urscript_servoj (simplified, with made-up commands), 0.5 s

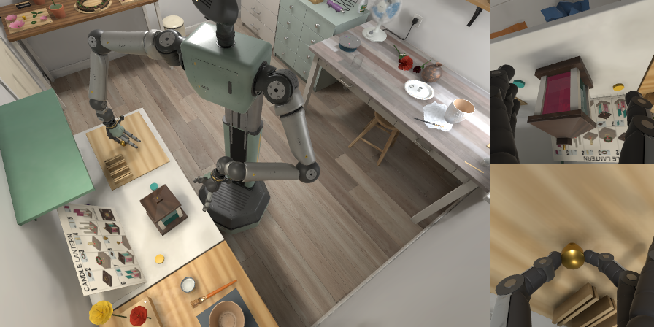R joints 69 82 -127 87 -32 0 -9, 280 -587 841, -1 1 -100, -27 96 1, 23, tips 0 -21 145, 23 96 135, 0 20 146, -23 99 132. L joints 24 41 -57 124 -55 -52 -14, 403 46 969, 35 -36 -86, 76 65 4, 126, tips 0 76 145, 23 -74 147, 0 -74 147, -23 -74 147. Torso joints 922. Base. Camera 819 434 2105, -49 -21 -84, -44 90 3
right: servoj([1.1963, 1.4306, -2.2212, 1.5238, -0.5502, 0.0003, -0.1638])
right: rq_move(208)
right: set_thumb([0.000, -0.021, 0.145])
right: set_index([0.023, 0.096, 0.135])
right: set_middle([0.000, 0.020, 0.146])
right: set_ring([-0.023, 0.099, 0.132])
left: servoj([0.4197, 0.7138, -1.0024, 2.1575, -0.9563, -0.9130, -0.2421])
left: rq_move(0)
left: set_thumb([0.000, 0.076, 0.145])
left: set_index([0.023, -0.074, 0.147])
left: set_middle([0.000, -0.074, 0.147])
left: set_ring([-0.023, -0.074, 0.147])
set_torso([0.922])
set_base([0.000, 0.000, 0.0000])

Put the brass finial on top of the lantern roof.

right: servoj([1.3031, 1.5389, -2.1379, 1.6910, -0.7368, -0.1016, -0.3066])
right: rq_move(239)
right: set_thumb([0.000, -0.005, 0.139])
right: set_index([0.023, 0.084, 0.142])
right: set_middle([0.000, -0.004, 0.136])
right: set_ring([-0.023, 0.087, 0.141])
left: servoj([0.4193, 0.7150, -1.0020, 2.1577, -0.9553, -0.9117, -0.2430])
set_base([0.000, 0.000, 0.0001])
